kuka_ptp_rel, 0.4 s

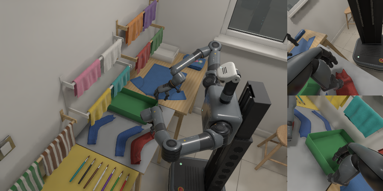R joints 56 117 -60 142 -107 46 -125, 401 -241 132, 0 0 -100, 100 5 0, 40, tips 17 19 123, 26 75 124, 6 75 124, -15 75 121. L joints 82 51 -84 114 117 -59 -62, 419 -1 55, 6 7 -100, 65 76 9, 47, tips 17 -15 124, 26 -79 125, 6 -79 124, -15 -79 121. Torso joints 552. Base. Camera 465 1039 1346, 4 -73 -68, -99 -12 7

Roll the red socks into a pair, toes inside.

R: PTP_REL {A1 0.01, A2 0.02, A3 0.00, A4 -0.02, A5 0.07, A6 -0.01, A7 -0.06}
R: GRIP(39.9)
L: PTP_REL {A1 -1.19, A2 -2.23, A3 -0.67, A4 -1.81, A5 -0.95, A6 -1.11, A7 -3.28}
L: GRIP(47.9)
